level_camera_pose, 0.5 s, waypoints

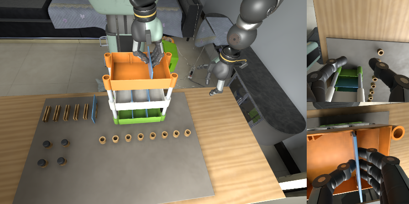R 19 358 426, 15 99 2, 98 -15 11, 0, tips 0 -11 144, 23 6 146, 0 6 146, -23 6 146. L 279 472 415, 0 100 0, 11 0 -99, 38, tips 0 29 145, 23 -103 129, 0 -27 147, -23 -102 129. Base. Camera 1458, 7 82 56, 100 -9 0
R505590357515599502598485511000t500500500i500500500m500500500r500500500 L570618354500600500511500401038t500500500i500500500m500500500r500500500 B500500500

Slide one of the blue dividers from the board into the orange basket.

R505595357515599501598485512000t500514493i500493496m500493496r500493496 Li500501500
